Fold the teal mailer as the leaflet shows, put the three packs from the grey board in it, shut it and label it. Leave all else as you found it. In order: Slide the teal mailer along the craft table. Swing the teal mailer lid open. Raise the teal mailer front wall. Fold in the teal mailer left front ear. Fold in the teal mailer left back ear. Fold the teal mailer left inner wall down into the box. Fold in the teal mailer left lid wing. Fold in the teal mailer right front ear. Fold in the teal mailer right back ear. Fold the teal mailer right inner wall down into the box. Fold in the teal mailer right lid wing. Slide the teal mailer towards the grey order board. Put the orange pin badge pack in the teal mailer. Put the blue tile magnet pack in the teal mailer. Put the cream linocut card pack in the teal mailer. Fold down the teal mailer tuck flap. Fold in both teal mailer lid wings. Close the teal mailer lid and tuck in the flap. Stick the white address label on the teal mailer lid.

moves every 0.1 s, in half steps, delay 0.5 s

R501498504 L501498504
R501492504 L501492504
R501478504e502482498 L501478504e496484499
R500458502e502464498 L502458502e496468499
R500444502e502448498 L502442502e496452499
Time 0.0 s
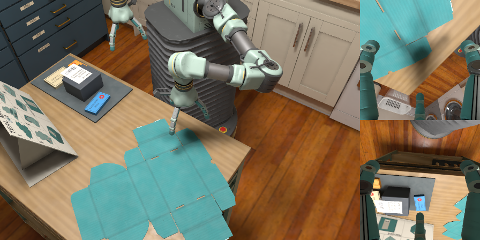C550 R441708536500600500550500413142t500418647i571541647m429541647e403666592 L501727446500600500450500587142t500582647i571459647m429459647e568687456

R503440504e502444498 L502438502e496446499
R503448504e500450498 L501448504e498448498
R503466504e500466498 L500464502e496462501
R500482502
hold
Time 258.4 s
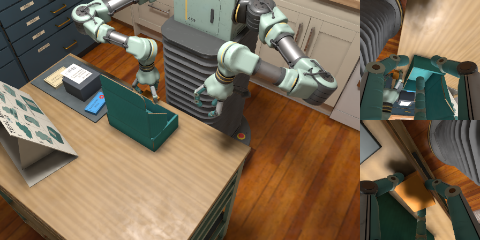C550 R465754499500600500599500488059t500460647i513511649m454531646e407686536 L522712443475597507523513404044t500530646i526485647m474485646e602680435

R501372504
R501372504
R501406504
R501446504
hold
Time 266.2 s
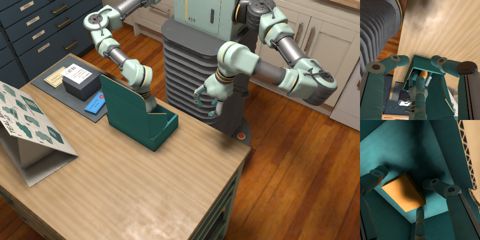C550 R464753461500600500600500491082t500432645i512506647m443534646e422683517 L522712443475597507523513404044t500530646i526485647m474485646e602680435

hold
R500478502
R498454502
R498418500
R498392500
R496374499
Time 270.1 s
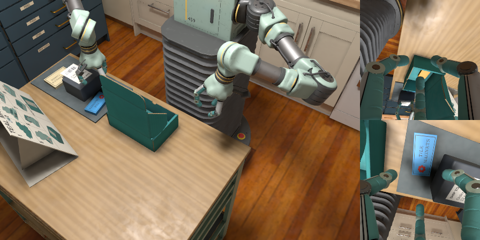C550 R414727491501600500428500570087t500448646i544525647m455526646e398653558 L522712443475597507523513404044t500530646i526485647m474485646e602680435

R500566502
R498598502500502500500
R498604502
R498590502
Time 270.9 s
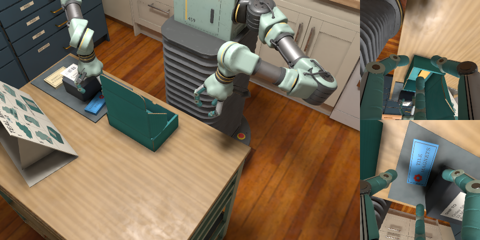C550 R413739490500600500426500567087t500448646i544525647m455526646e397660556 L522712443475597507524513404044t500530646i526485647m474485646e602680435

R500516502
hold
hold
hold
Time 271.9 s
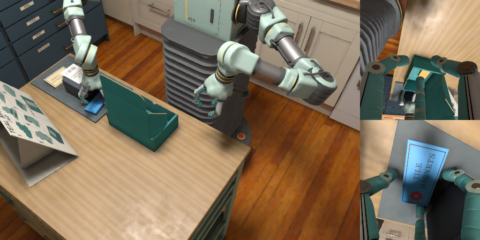C550 R413752490500600500426500567087t500448646i544525647m455526646e397668555 L522712443475597507523513404044t500530646i526485647m474485646e602680435

Rt500505500i495497500m504498500
Rt500505500m500501500
Rt500505500i495498500m499501500
Rt500499500i495497500
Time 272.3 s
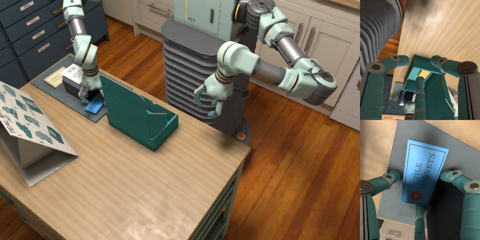C550 R413752490500600500426500567076t500454646i540523647m460523646e397668555 L522712443475597507524513404044t500530646i526485647m474485646e602680435

Rt500502500i496497499m504497500
Rt500508498i489493497m512493498
Rt500516496i482489494m519489495
Rt500517495i481488493m520489494
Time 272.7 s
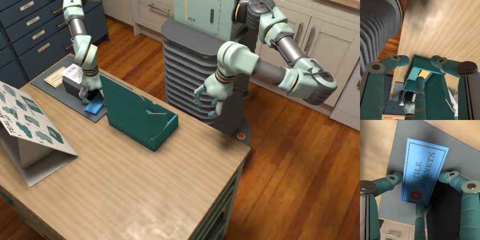C550 R413752490500600500426500567068t500460647i536521647m462522647e397668555 L522712443475597507523513404044t500530646i526485647m474485646e602680435

R502486502t500519495i483487494m517488495
R502466502i486487495m514488495
R502436502t500519495i488486496m512487496
R500406502i487485495
R501386504i487484494m511491497
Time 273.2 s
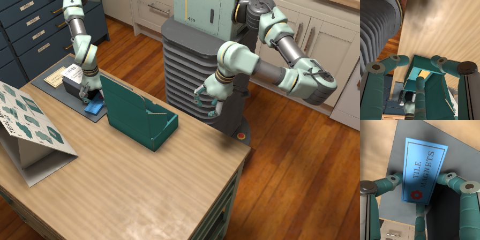C550 R413752490500600500426500567060t500461646i531520646m467521646e397668555 L522712443475597507523513404044t500530646i526485647m474485646e602680435

R501376504
R503394504i486483494
R502430502
Rt500517495i487482493m510492496
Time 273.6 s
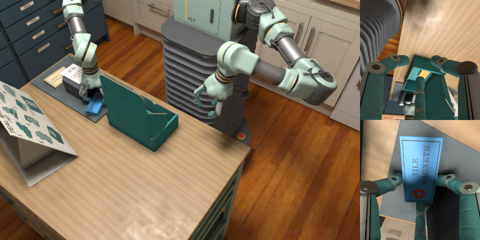C550 R413745490500600500426500567056t500462646i530520646m470517645e397664556 L522712443475597507523513404044t500530646i526485647m474485646e602680435

R500488502
hold
Rm508493497
R505496507
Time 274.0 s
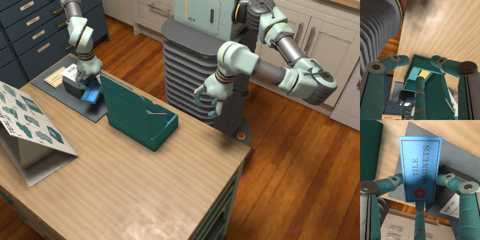C550 R413728490500600499426501567055t500462646i531519646m471517646e398654558 L522712443475597507523513404044t500530646i526485647m474485646e602680435

R531496532500492500500
R561498562500484500500i487483494m507494498
R587498587500476500500e492488542
R598498598500474500500
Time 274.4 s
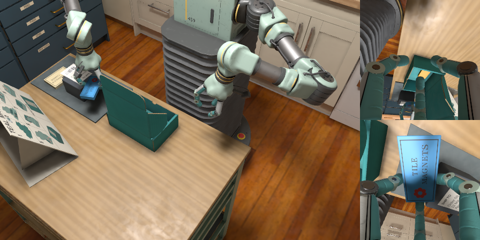C550 R413727490500600500426500567055t500462646i531517646m471516645e398654558 L522712443475597507524513404044t500530646i526485647m474485646e602680435

R605496601500472500500i487482493m506494498
R605496587500472500500
R598498535500468500500
R589498474500468500500
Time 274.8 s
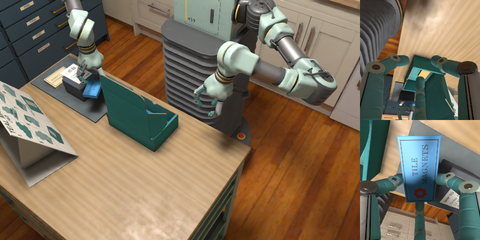C550 R418727495500600500423500563055t500462646i531517646m472516645e397653563 L522712443475597507523513404044t500530646i526485647m474485646e602680435

R574498419502468500500
R563498386502470498500i485482493m505493498
R553496374500472498500
R549496368498472498500
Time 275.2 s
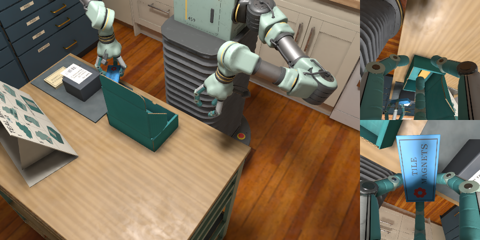C550 R436727511499600499413500549056t500462646i533517646m471517645e396651566 L522712443475597507524513404044t500530646i526485647m474485646e602680435

R549496370498472500500
R547496368498472500500
R547498368498472500500
R544504375498474500500
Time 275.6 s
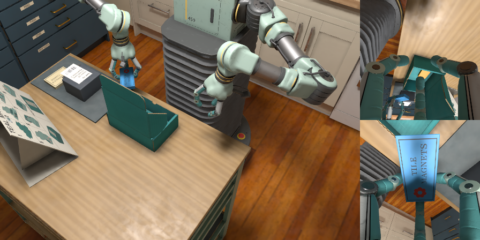C550 R446727498500600500406500535057t500461646i533517646m471516645e403650547 L522712443475597507524513404044t500530646i526485647m474485646e602680435

R532536411
R520570451498490500500t501518495i485483493m504494498
R506596485
R500600498
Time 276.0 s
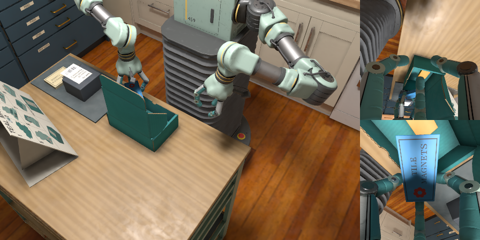C550 R453727477500600500402500521057t500461646i533517646m471516645e414651529 L522712443475597507523513404044t500530646i526485647m474485646e602680435

R498586502
R501566504
R503540504
hold
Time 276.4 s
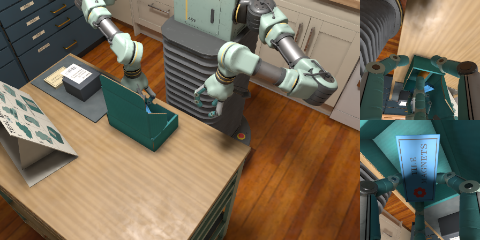C550 R458733463500600500401500511057t500461646i533517646m470516645e421657519 L523712443475597507523513404044t500530646i526485647m474485646e602680435

R500504502
hold
Rt501518495i484483493m504493499
hold
